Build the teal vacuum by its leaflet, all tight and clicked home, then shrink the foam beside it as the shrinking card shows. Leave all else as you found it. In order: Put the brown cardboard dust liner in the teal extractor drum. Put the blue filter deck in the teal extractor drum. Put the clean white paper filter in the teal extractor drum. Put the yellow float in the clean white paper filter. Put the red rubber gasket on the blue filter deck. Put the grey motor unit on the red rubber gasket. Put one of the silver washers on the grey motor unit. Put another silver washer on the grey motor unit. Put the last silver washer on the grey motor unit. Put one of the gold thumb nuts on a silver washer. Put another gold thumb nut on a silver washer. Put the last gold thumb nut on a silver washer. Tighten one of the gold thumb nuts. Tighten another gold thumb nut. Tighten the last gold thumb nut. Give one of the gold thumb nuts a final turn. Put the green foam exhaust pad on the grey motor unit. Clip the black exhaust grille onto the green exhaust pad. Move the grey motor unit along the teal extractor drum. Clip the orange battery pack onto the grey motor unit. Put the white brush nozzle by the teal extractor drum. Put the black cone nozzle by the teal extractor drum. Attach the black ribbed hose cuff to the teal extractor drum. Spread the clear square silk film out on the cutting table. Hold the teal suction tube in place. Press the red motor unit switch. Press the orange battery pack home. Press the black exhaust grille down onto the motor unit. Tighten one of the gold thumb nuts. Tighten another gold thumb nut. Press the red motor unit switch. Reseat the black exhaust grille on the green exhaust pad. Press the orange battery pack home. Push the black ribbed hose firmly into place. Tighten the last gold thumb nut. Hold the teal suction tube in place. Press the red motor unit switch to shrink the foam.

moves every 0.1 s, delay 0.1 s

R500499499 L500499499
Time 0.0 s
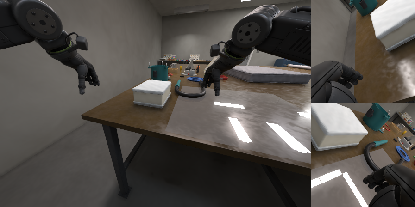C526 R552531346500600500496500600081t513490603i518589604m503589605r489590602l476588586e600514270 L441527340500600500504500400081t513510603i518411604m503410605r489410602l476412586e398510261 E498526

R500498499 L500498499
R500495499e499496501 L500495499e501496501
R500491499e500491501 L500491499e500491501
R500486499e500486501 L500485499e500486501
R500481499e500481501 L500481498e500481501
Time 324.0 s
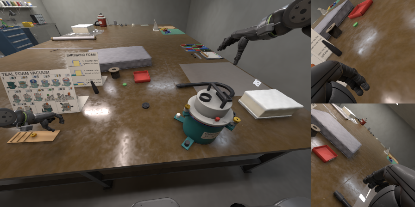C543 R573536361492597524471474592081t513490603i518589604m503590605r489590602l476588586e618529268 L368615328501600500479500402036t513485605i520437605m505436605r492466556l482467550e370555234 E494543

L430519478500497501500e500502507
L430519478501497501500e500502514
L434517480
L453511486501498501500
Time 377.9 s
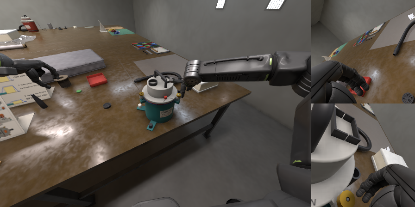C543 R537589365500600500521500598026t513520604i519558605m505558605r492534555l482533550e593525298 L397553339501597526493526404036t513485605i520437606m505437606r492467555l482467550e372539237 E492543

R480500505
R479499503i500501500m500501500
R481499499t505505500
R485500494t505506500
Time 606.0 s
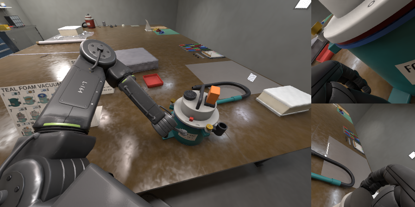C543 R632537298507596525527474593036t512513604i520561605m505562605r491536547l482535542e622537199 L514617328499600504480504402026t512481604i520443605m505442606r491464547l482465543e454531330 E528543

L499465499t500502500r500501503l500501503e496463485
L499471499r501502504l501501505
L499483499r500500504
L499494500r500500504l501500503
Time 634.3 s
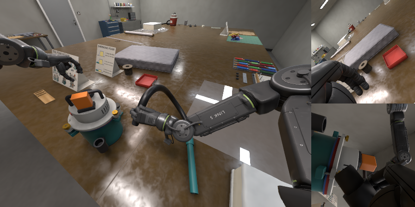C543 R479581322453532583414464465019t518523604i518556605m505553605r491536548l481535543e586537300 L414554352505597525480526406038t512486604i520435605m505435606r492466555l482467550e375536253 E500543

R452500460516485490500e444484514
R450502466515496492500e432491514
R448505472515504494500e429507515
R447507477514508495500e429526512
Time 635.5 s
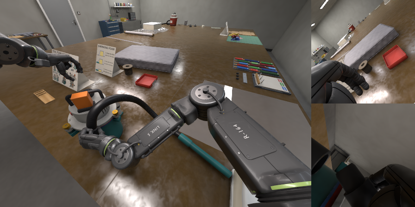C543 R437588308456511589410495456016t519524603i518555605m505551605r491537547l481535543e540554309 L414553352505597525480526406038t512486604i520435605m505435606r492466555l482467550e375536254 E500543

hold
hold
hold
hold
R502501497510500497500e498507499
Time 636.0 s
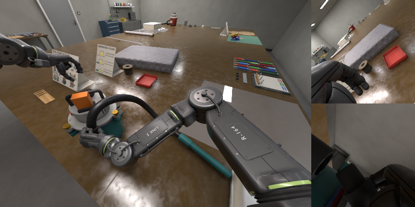C543 R436589309456511589410495456016t519524603i518555605m505551605r491537547l481535543e540558309 L414553352505597526480526406038t512486604i520435605m505435606r492466555l482467550e375536254 E500543

R502502495519500494500e498517498
R501504493526500491500e497523497
R501504493526500491500e498523497
R501502495519500494500e500516498
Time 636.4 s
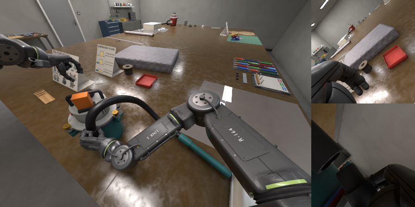C543 R436590308456498590410507456016t519524603i518555605m505551605r491537547l481535543e540562308 L414554352505597525480526406038t512486604i520435605m505435606r492466555l482467550e375536253 E500543

R502501497
hold
hold
R501499499501500499500
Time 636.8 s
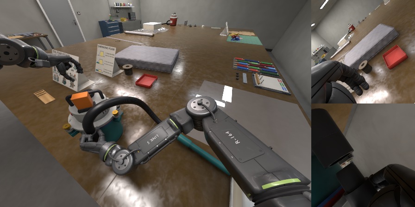C543 R436591307456486588411519458016t519524603i518555605m505551605r491537547l481535543e540567308 L414554352505597525480526406038t512486604i520435605m505435606r492466555l482467550e375536253 E500543

hold
hold
hold
R500501498498501496500e500502500
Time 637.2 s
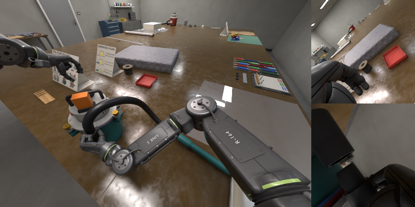C543 R436591307455486588411520458016t519524603i518555605m505551605r491537547l481535543e540566308 L414554352505597525480526406038t512486604i520435605m505435606r492466555l482467550e375536253 E500543

R500502498496501492500e501502500
R499504498495500489500e502503500
R499503499495500489500e502503500
R499504499496500492500e501506499
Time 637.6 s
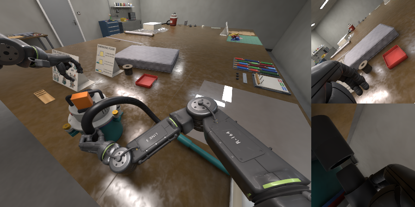C543 R435592307455494589413525458016t519524603i518555605m505551605r491537547l481535543e540567308 L414554352505597525480526406038t512486604i520435605m505435606r492466555l482467550e375536253 E500543

R500504499e501510498
R500504499e503513498
R501503499e503515497
R500502499501500500500e503515497
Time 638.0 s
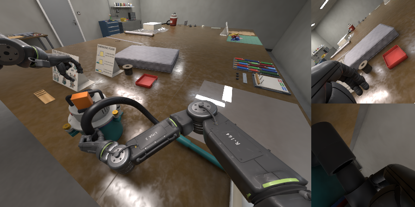C543 R435594307455499589414529457016t519524603i518555605m505551605r491537547l481535543e541570307 L414554352505597525480526406038t512486604i520435605m505435606r492466555l482467550e375536253 E500543

R499501499502500501500e502516496
R499501499502500502500e502516496
R499501500502499503500e504518495
R502502499503499507500e508528491
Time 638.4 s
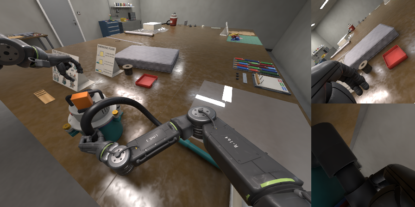C543 R434594307455497589414528458016t519524603i518554605m505551605r491537547l481535543e541576306 L414554352505597525480526406038t512486604i520435605m505435606r492466555l482467550e375536254 E500543

R504503498504500510500e512538486
R505505498504500509500e511535486
R504505498503500506500e508524490
R503505499502500504500e505515493
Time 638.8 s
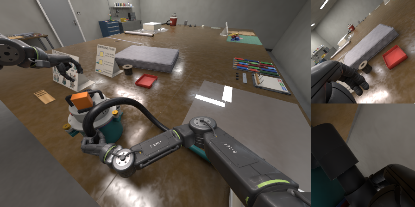C543 R435595307455490589412521458016t519524603i518554605m506551605r491537548l481535543e544586303 L414554352505597525480526406038t512486604i520435605m505435606r492466555l482467550e375536254 E500543

R502503499502500504500e503510495
R502502499
hold
R501500499
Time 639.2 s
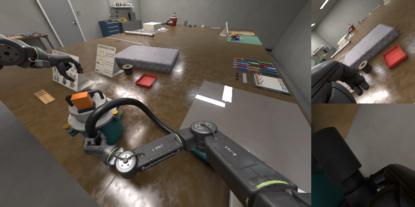C543 R436597306455487589411519458016t519524603i518554605m506551605r491537547l481535543e546590301 L414554352505597525480526406038t512486604i520435605m505435606r492466555l482467550e375536254 E500543

hold
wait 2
R500502499
R500505499
R500507499
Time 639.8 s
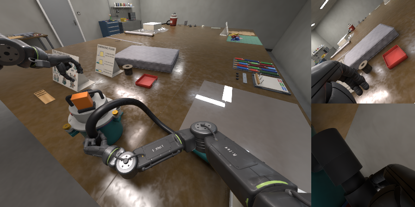C543 R436597306456487589411518458016t519524603i518554605m506551605r491537547l481535543e546591300 L414554352505597525480526406038t512486604i520435605m505435606r492466555l482467550e375536254 E500543

R501508500
R501508500
R500508500
R500508499
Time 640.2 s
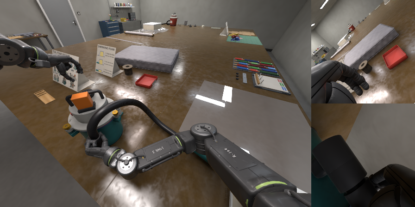C543 R436600306456487589411518458016t519524603i518554605m506551605r491537547l481535543e547592299 L414554352505597525480526406038t512486604i520435605m505435606r492466555l482467550e375536254 E500543

R500508499
hold
hold
hold
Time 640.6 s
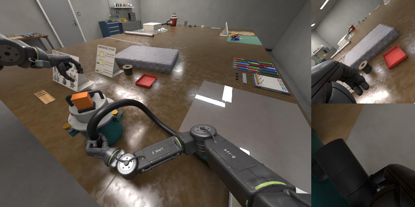C543 R436601307455487589411518458016t518524603i518554605m506551605r491537548l481535543e546594299 L414554352505597526480526406038t512486604i520435605m505435606r492466555l482467550e374536254 E500543

R500508500
hold
R500509500
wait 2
R500505500
R500502500
R500498500
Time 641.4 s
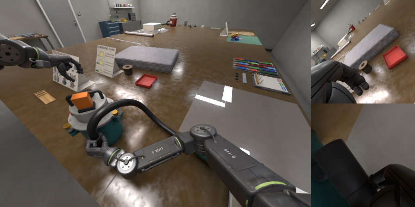C543 R435601307455488589411518458016t518524603i518554605m506551605r491537548l481535543e546594300 L413554353505597526480526406038t512486604i520435605m505435606r492466555l482467550e374536255 E500543

R501495500
hold
hold
R500495499
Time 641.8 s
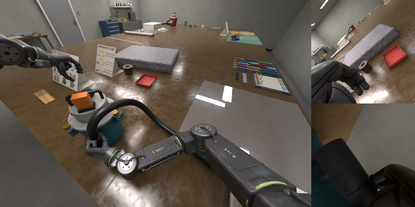C543 R436600306455488589411519458016t518524603i518554605m506551605r491537548l481535543e547593299 L414554352505597525480526406038t512486604i520435605m505435606r492466555l482467550e375536254 E500543

hold
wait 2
R500497499t500533485i499483494m499487493
R500498499t496514496i501497499m499501498r500498503l501499503
Rt494490501i501514501m500517500r501497506l501497504
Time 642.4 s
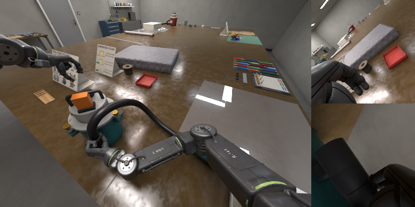C543 R436600306455487589411519458016t519524603i518554605m506551605r491537548l481535543e547593299 L414554352505597525480526406038t512486604i520435605m505435606r492466555l482467550e375536253 E500543

R500499500t494481501i501520501m500519501r500498504l500499504
R500499500t493478500i501520500m500522500r500499504
Rt497485499i500510499m500512500r500499504l500500501
Rt499495500i500502500m499505500r500499505l501500501
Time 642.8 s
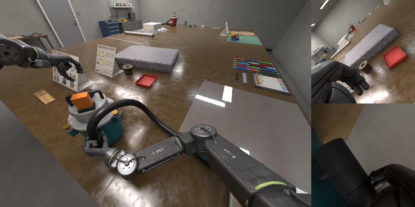C543 R436600306455486588411518458050t513509605i520572606m506570605r491534550l482533547e547594299 L414554352505597526480526406038t512486604i520435605m505435606r492466555l482467550e375536254 E500543

Ri500499500r500500506l501500501 L501498500
Rm500499500r500500507l501500501 L501490499
Rt500501500r501500508l500500501 L501481499
Rl500500502 L501474499
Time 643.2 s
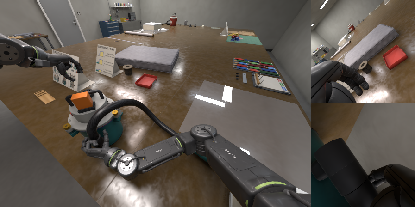C543 R436600306455486588411518458059t512503605i520575605m505575605r491533551l482533548e547594299 L414553352505597525480526406038t512486604i520435605m505435606r492466555l482467550e375536254 E500543

R499499500r500501508 L501471499
R502499493r500501508 L500471499
R506498485r499502508e501500500 L500473499
R510498479r499503508e502502499 L501480499
